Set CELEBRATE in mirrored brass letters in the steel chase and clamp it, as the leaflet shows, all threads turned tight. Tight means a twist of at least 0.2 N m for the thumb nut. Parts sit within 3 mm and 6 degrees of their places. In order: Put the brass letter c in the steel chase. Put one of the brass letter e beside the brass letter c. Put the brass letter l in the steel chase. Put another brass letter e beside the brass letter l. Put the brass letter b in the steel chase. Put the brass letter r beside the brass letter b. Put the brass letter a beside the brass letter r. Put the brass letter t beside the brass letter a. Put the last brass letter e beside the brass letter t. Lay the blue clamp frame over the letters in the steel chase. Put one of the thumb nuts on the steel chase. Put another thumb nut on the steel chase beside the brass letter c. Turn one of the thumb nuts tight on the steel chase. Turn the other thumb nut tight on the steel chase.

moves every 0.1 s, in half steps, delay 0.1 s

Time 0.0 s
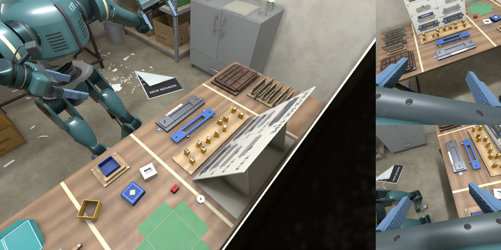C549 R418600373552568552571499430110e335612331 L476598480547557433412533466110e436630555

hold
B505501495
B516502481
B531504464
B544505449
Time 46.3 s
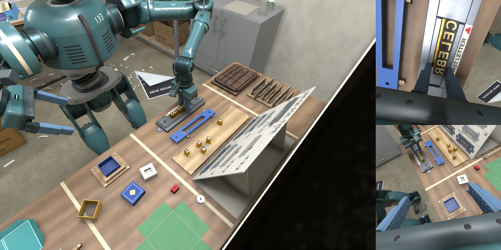C549 R423600342565568534546499411110e331612328 L499664417499600500427499569026e518585485

L501460497500494500500e499476503
L506460487500472500500
L512474476500448500500
L518488469500430500500
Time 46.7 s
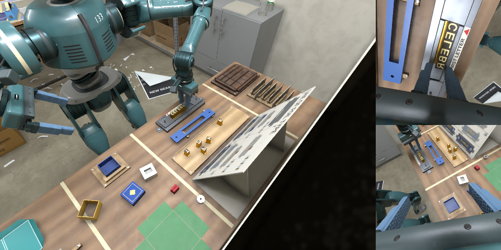C549 R423600343566568534546499411110e331612328 L499658415500600500421500562026e518582485

L521496464500420500500
L520500462501414502500
L520502462501412502500e500498468
L520502462500412500500e500498466
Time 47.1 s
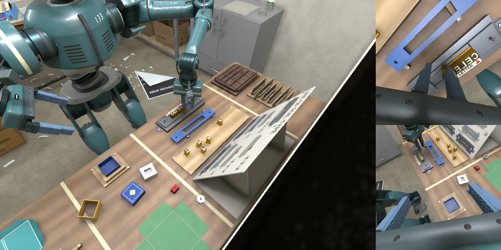C549 R423600343565568534546499411110e331612328 L503657408499600500400499508026e519582479

L522500462500412500500e499500464
L522500462500414500500e499500468
L522502462500414500500e497500465
L520502462500414500500
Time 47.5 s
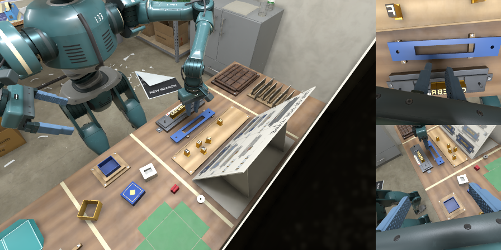C549 R423600342566568534546499411110e331612328 L508657400499600500417499445026e518582471

L520500462500412500500
L520500462500412500500
L520500462500414500500
L520502462500412500500
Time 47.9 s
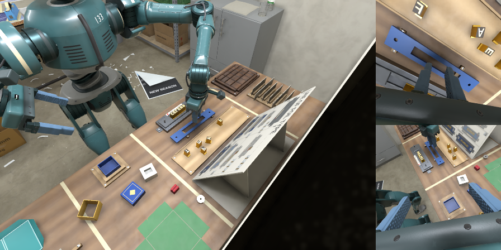C549 R423600342565568534546499411110e331612328 L512657391499600500468500405026e517583464

L520502462500414500500
L522500462500414500500
L522500462500414500500e489500459
L520502462500412500500e487496460
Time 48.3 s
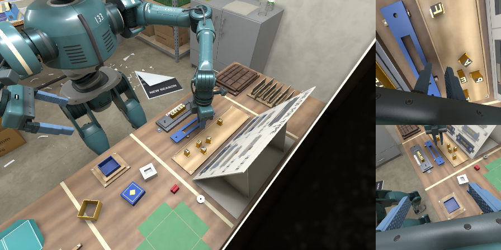C549 R423600342565568534546499411110e331612328 L517657383499600500532500405026e515584456

L520500462500412500500
L521500464500414500500
L521502464500418500500
L515502471500434500500
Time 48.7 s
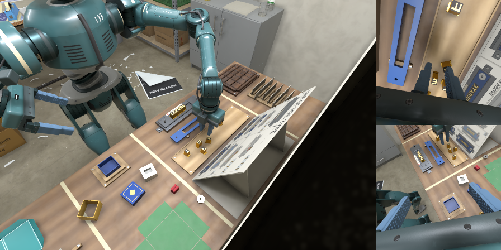C549 R423600342565568534546499411110e331612328 L521657374499600500584501445026e512584447

L510500481500454500500
L505500492500476500500
L501500497
hold
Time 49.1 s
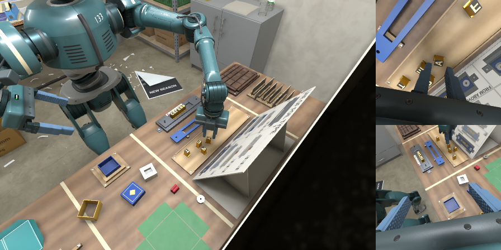C549 R423600342565568534546499411110e331612328 L524658370499600500598501479026e510586442

hold
L502518499499500498500
L501534497
L499542498
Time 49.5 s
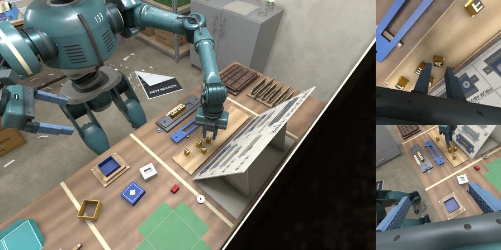C549 R423600343566568534546499411110e331612328 L524660370500600500598500480026e510586442

L500536500
L498522501
hold
L500500500
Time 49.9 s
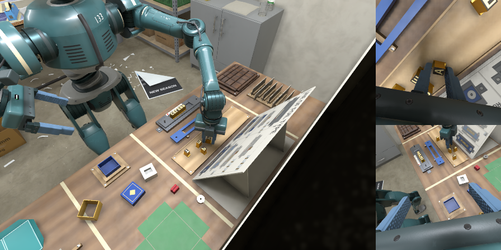C549 R423600342565568534546499411110e331612328 L523666370500600500598500480026e509590440

hold
L500500500500500500474
L500500500
hold
hold
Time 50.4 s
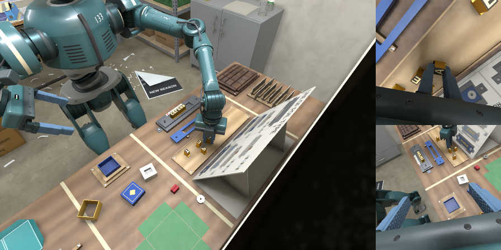C549 R423600342565568534546499411110e331612328 L524666370500600500598500480018e509590440

L500496500
L500474500
L500452500500502500500
L498442505500514500500
L492446514500530500500
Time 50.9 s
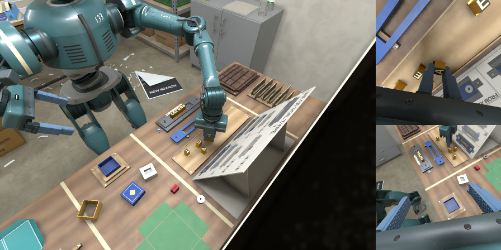C549 R423600342565568534546499411110e331612328 L524661370500600500598500479017e509587441

L487466528502556499500
L485488538502578499500
L482498541500590500500
L480500544500592500500
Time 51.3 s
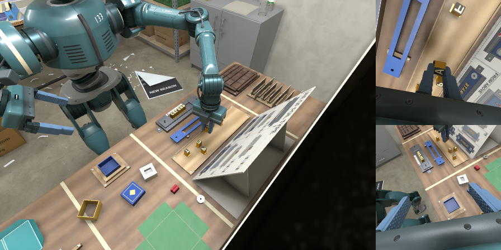C549 R423600342565568534546499411110e331612328 L521654375500600500582500443017e513583448

L480502544502590499500
L482500541502592499500
L482500541502592499500e509494541
L480500544500592500500e509494539
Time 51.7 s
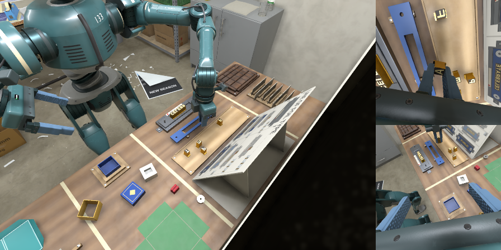C549 R423600342565568534546499411110e331612328 L517654385500600500526500404017e516582458

L480500544500592500500e508494542
L482500541502590499500
L482500541502592499500
L482500541502590499500
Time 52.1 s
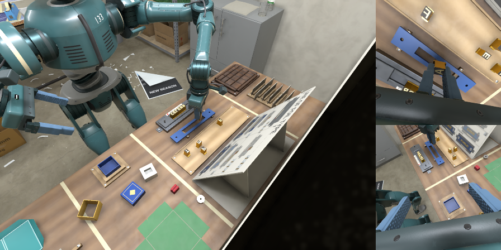C549 R423600342565568534546499411110e331612328 L513654394501600500458500409017e518581467

L482498543500590500500
L480498544501592502500
L480500544502592499500e501498540
L482502541502590499500e499492537
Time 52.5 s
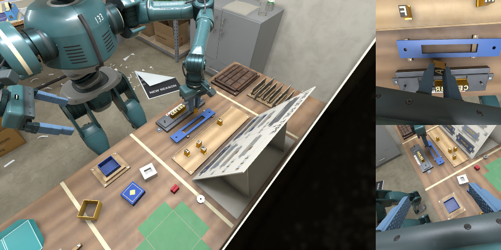C549 R423600342565568534546499411110e331612328 L509654404500600500410500457017e518581476

L482500541502592499500
L480500544502592499500
L482500543500590500500
L483500541501588502500
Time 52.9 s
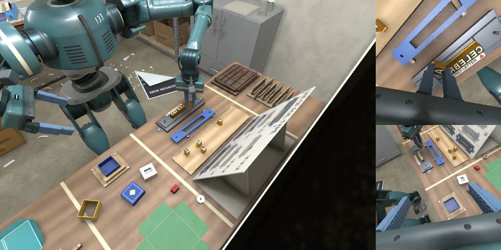C549 R423600342565568534546499411110e331613328 L505654413501600500403501524017e518581484

L487508528503564501500
L491514516502538499500
L497512508500516500500
hold
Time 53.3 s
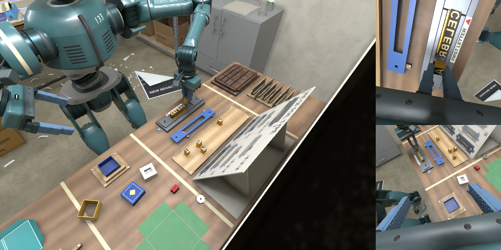C549 R423600342565568534546499411110e331612328 L502655420501600500426500567017e517582491

hold
L499498498500500500500
hold
L500500500
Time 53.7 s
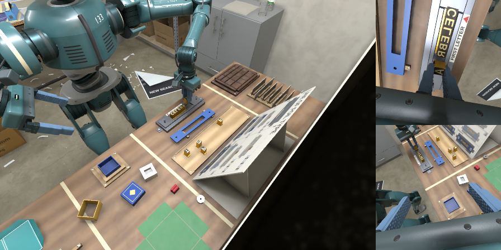C549 R423600342565568534546499411110e331612328 L502656420500600500427500568017e517583491

L499510498
L497526497502500499500e502502484
L497534497504500500500
L497530499
